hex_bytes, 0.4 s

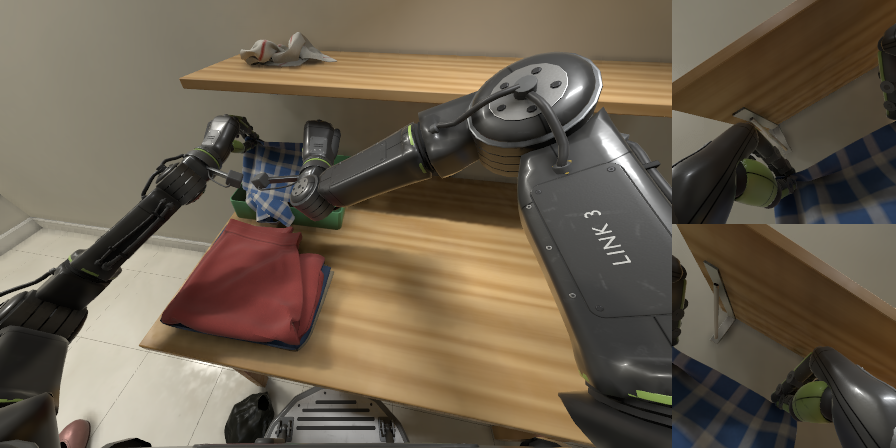R -49 257 532, -2 49 87, 9 -87 49, 0, tips 12 46 124, 21 47 125, 3 56 126, -12 47 122, -28 49 109. L -212 260 560, 31 49 82, -8 87 -49, 0, tips 14 -36 125, 20 -50 125, 5 -53 124, -12 -47 121, -28 -49 109. Base. Head 0 46. Camera 473, 0 72 70, 100 0 0

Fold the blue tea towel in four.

7EE8298627E88017FEFFF8008008008008008008008008008008008008008008007ED7D88668107FF806FFF800800800800800800800800800800800800800800800800800800800800
